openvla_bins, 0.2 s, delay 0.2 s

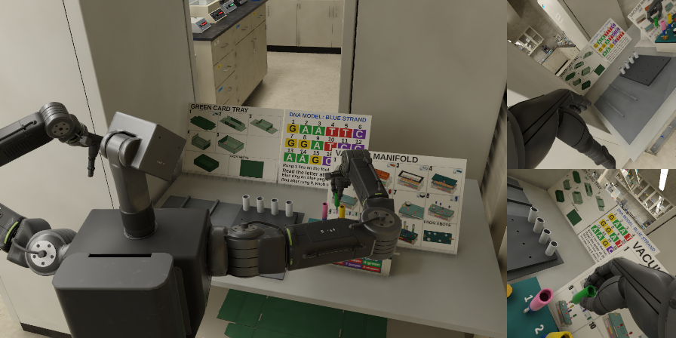R 270 82 1439, 4 86 51, -12 -50 86, 11, tips 13 27 105, 20 52 105, 5 49 105, -8 34 53, -16 31 49. L -419 -11 1261, 4 86 50, -46 46 -76, 81, tips 13 10 103, 18 -89 104, 3 -90 105, -11 -90 102, -24 -88 86. Base. Camera 1780, -4 -86 -50

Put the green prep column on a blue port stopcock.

152 133 101 128 133 129 0 128 128 128 128 128 128 128 128 128 128 128 128 128 128 128 128 128 128 128 128 128 255 128 128 128 128 128 128 128 128 128 128 128 128 128 128 128 128 128 128
